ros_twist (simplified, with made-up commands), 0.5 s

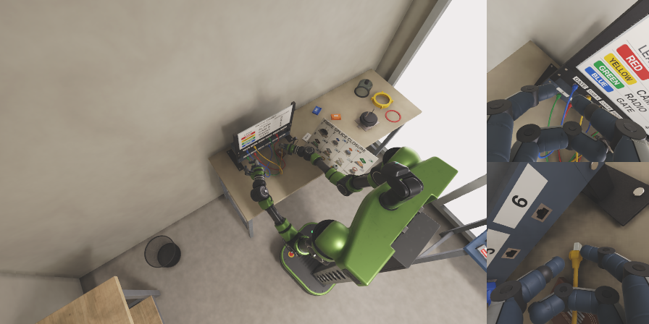R 705 -270 881, 74 -8 -67, -56 -63 -54, 0, tips 0 -12 146, 12 23 147, -12 -22 98. L 661 94 1151, 81 -21 -55, 14 -83 53, 0, tips 0 13 146, 12 -21 146, -12 22 97. Base. Camera 146 537 2552, 35 -27 -89, -68 -73 -5

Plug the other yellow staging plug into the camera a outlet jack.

right_twist: {linear: {x: -0.021, y: 0.008, z: 0.016}, angular: {x: -0.23, y: 0.10, z: -0.06}}
right_gripper: {position: 0.000}
right_thumb: {thumb_x: 0.000, thumb_y: 0.000, thumb_z: 0.000}
right_index: {index_x: 0.000, index_y: 0.000, index_z: 0.000}
right_middle: {middle_x: 0.000, middle_y: 0.000, middle_z: 0.000}
left_twist: {linear: {x: 0.000, y: 0.000, z: 0.000}, angular: {x: 0.00, y: 0.00, z: 0.00}}
left_gripper: {position: 0.000}
left_thumb: {thumb_x: 0.000, thumb_y: 0.000, thumb_z: 0.000}
left_index: {index_x: 0.000, index_y: 0.000, index_z: 0.000}
left_middle: {middle_x: 0.000, middle_y: 0.000, middle_z: 0.000}
cmd_vel: {linear: {x: 0.000, y: 0.000}, angular: {z: 0.000}}
